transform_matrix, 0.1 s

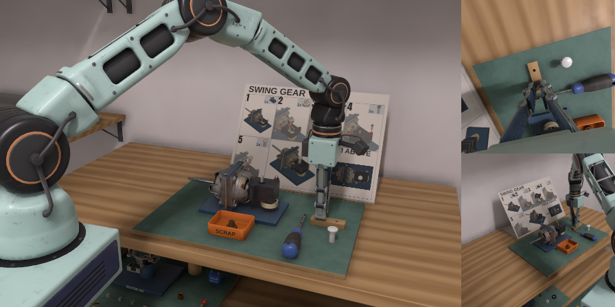R 526 -378 52, 0 -1 -100, -100 7 0, 14. Base. Camera -453 -464 533, 90 29 -34, 30 -95 0
matrix: -0.070 -0.998 -0.004 0.526 -0.998 0.070 -0.010 -0.378 0.010 0.003 -1.000 0.052; gripper: 0.014
base: 0.000 0.000 0.000

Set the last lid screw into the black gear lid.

gripper: 0.000
